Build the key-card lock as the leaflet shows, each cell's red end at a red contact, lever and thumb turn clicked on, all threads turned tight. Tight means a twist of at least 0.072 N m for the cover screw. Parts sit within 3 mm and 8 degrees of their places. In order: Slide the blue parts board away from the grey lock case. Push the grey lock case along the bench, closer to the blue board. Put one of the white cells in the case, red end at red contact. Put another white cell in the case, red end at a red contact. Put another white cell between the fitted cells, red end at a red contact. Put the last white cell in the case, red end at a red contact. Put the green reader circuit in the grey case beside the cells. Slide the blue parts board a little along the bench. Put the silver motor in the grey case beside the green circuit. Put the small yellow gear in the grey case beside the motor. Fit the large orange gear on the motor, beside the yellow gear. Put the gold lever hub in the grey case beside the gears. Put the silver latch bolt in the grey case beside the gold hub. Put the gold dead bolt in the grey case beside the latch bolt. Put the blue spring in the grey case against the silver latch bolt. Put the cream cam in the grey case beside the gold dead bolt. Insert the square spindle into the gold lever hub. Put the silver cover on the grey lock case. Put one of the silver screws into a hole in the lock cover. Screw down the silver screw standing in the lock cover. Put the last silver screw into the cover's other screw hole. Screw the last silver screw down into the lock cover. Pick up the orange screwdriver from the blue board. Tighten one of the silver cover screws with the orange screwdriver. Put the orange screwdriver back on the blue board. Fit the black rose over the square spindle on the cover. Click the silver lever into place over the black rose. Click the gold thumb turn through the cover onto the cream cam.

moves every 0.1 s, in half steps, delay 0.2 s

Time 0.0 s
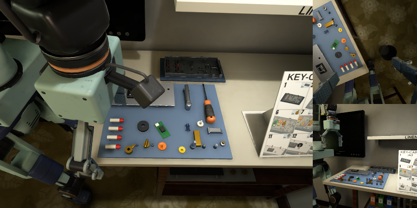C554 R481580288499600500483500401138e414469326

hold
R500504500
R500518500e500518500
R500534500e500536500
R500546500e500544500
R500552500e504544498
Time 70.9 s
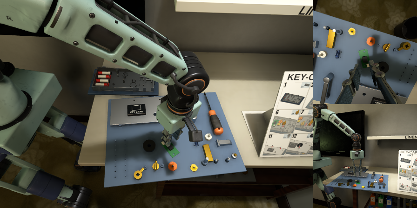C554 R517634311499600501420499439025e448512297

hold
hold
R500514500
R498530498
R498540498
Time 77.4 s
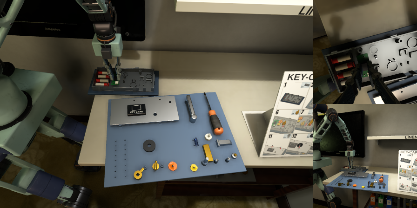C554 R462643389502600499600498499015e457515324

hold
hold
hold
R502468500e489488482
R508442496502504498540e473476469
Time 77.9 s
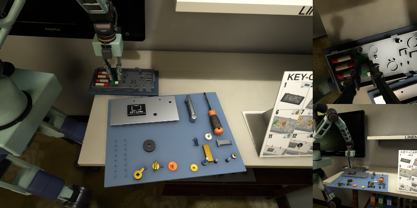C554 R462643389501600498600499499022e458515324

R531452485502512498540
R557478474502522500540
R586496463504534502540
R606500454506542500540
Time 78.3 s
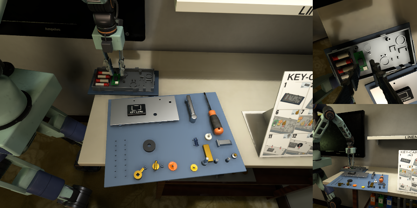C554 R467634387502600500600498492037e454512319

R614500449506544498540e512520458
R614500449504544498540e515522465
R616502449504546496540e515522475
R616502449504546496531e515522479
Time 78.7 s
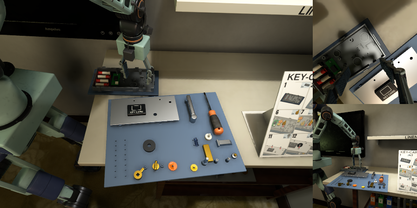C554 R490634376502600503592500462092e455514310

R616500449504544496500e519526483
R618500449504546494500e520528489
R616502449504546494500e522530495
R614502451504544494500e526532499
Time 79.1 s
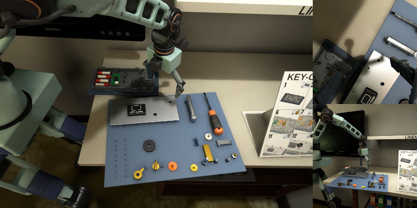C554 R515634365505600506574500432131e460521305

R616500451502544492500e530536505
R616500449502546492500e532540509
R616500449502546492500e533548515
R614502451500544492500e535552523
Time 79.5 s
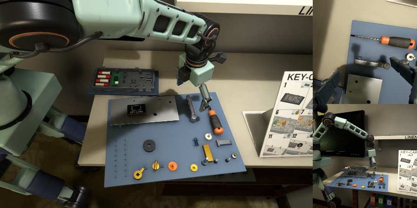C554 R541634353510599506546500411130e466529304

R598502460500538494500
R575502469500530494500
R549512480498516494500
R532524489498506496500
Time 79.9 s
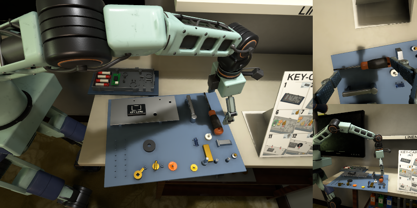C554 R563634343515599503516501401130e474541308

R541526488
R553522480
R547516480
R533512485
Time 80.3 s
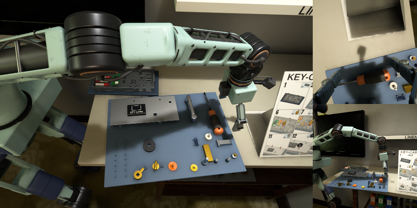C554 R573639339517599502511500401131e478550313

R518506493
hold
hold
hold
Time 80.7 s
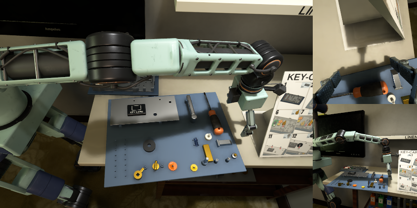C554 R579641336517599502511500401131e482561318

R500514500
R500530500
R500544502
R502544502
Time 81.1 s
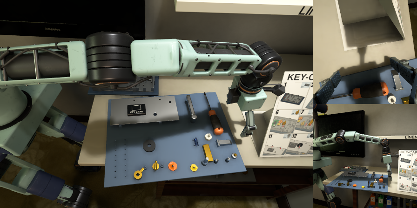C554 R579643336517599502511500401130e482561318

R500534500
R500522500
R496508498
R492502498
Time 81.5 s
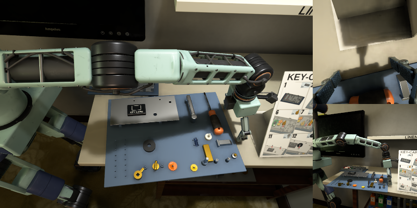C554 R579652336517599502511500401131e483565318

R488500496
R482500495
R472500493e489470468
R466502493
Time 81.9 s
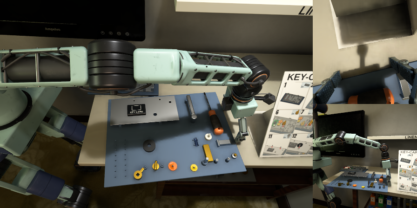C554 R577652336518598502511500401130e482563316

R464502491
R462502490
R462502490
R464502493
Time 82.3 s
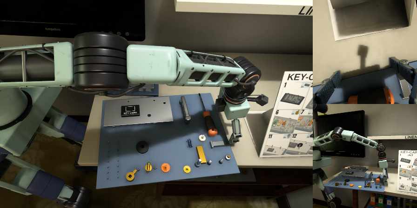C554 R571652334518598501511499401131e479556310

R472502495
R482500495
R498494500
R510484502
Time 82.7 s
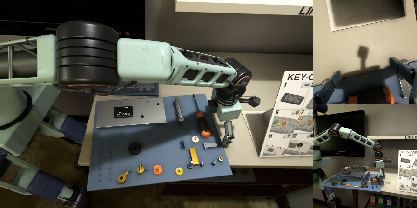C554 R565652333518598501511499401131e477550305

R512464502
R506450502
R502450500
R498462500
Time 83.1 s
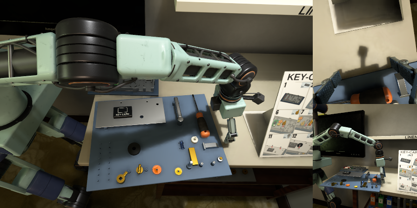C554 R567647333517598501511500401131e476549306

R498480500
hold
hold
hold
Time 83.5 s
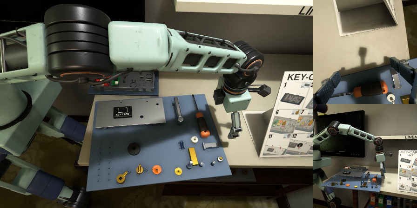C554 R566640333517598502511500401130e475544306

R498490490500494502500
R495480476500486504500
R488478447498470506500e492504462
R483480423498454510460
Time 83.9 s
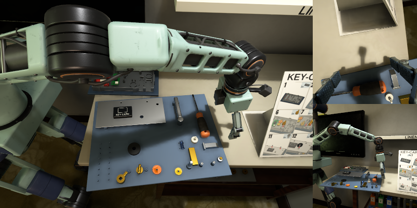C554 R566639332516599502515500401131e475545306

R478480403495444514460
R476478397491440516460
R480480407491444514460
R483488425492454510460
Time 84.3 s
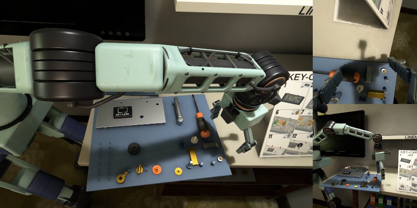C554 R562634314507600503549500413118e473546297

R490504456494472506460
R495518480496488502460
R498518494498496500460
R500506496498498500460
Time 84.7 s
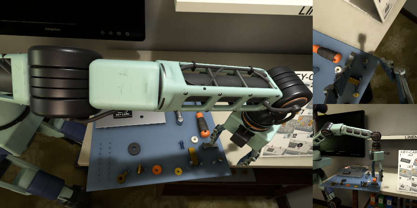C554 R559633301500600500572500430079e472549293

R500500500500500500460
R500500502500502500471
R500500500
hold
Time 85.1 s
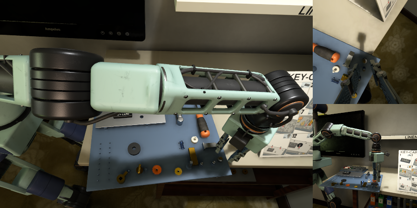C554 R558634300500600500572500431024e472550292

hold
R500514500
R500530502
R500540502
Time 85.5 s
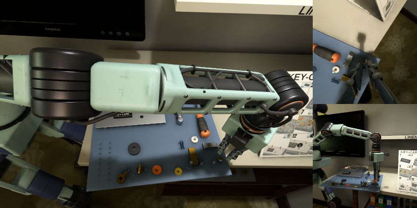C554 R559634300500600499572499431016e472550292

R500540502e504522492
R500530502
R500518500
R500506500
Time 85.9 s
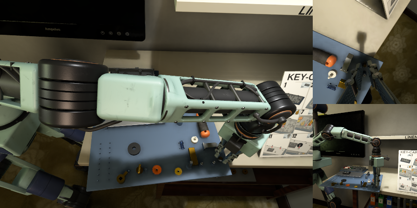C554 R558643301500600499572500431017e473553291

hold
R500500500500500500490
hold
hold
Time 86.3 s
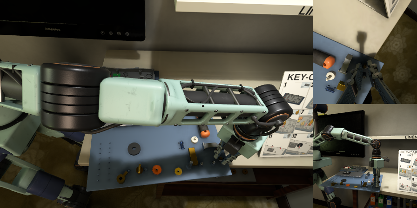C554 R558644301500600499572500431016e474555291

hold
hold
hold
R500500500500500500497
hold
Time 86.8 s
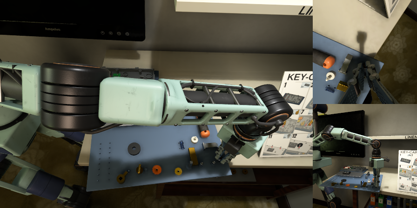C554 R558644300500600499572500431007e474555291

hold
R500480500
R500458502
R492446510500498500500
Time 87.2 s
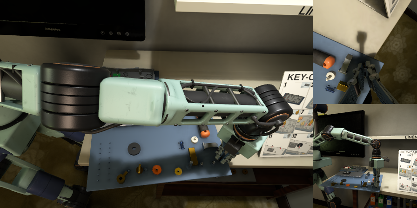C554 R559644300500600499572500431007e474555291

R479448523500496500500
R456468548500492500500
R437490569500488500500
R424498585500486500500e466442493
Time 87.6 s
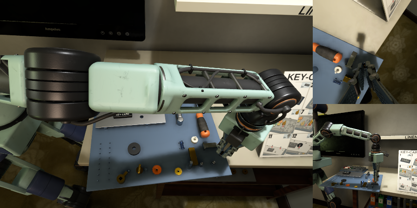C554 R556634303500600499573499432007e471547291

R418498591502484502500e470448499
R416500591502484502500e474452509
R418500591500486502500e477456515
R416498593500484502500e481460521
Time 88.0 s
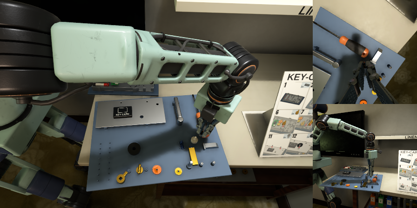C554 R541633321501600499580499440007e464534290

R418498593500484502500e483462525
R418500591500484502500e487468529
R418500593502484502500e489470532
R418498591502486502500e491474536
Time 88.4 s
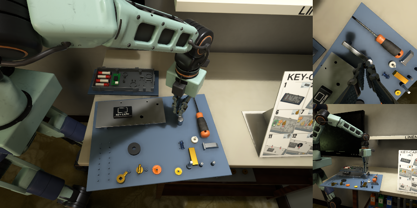C554 R523632341501600498586498449007e459524295

R416500591500486502500e492478540
R416500593500484500500e496482544
R418498591500484500500
R418498593502484502500
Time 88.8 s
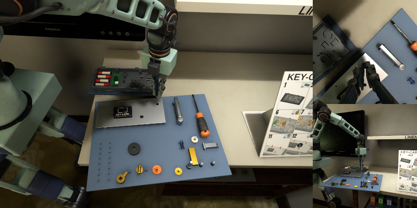C554 R504632361501600499592498460007e457518303

R418500591502484502500
R418500589500484502500
R420500587500486500500e506500558
R435504571500488500500
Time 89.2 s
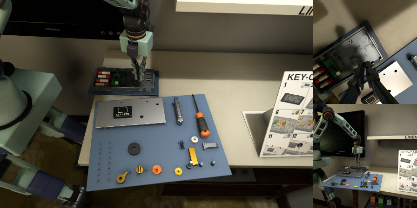C554 R486632381501600499596498471007e456514315

R454512550502492502500
R477528527502496502500
R492538510
R498526502
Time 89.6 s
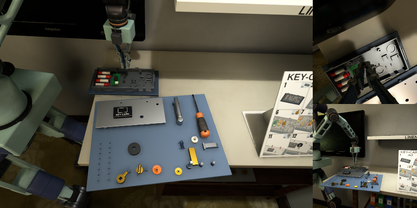C554 R472633397502600498598498480007e457515327

hold
hold
R500508496
R500514494502500500500
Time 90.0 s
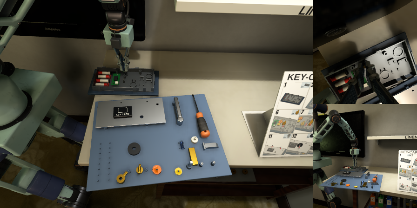C554 R471639399501600499598498481007e459517330

R498512496
R500506498
R500506500
R500508500
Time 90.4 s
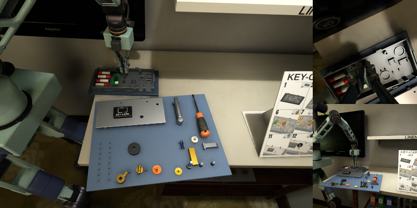C554 R471641398501600500598499481007e460517329

R500506500
R500506500
hold
hold
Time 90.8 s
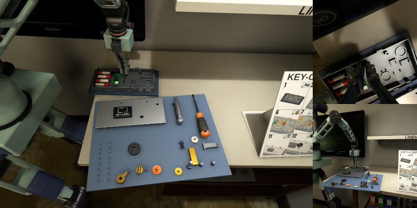C554 R471642398501600500598499481007e460518330

R500502500500500500507
hold
hold
hold
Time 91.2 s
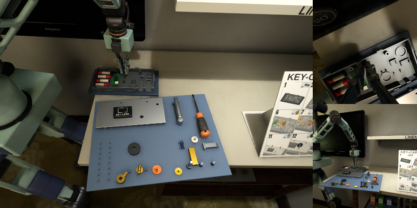C554 R471643398501600500598499481009e460518330

hold
hold
R502472498
R504446494500500500519
R513452477e482480463
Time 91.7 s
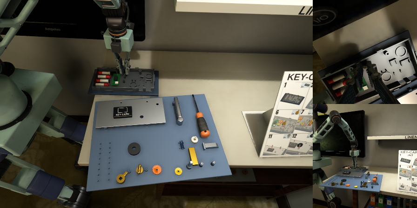C554 R471642398501600500598499481014e460518330

R524474453e488488451
R537490423e487490437
R548494404e481492427
R552496396500502500500e479494425
